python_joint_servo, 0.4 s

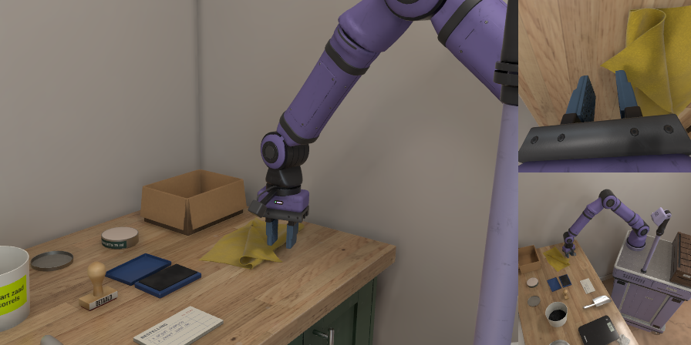R joints -39 45 -2 98 3 37 64, 739 323 50, 0 1 -100, 47 88 1, 30. Camera -335 513 500, 95 -13 -27, -13 -99 1
arm.servo_j([-0.680, 0.777, -0.033, 1.715, 0.048, 0.643, 1.113])
arm.gripper.move(0.030)

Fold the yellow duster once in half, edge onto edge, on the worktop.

arm.servo_j([-0.690, 0.795, -0.039, 1.743, 0.073, 0.563, 1.152])
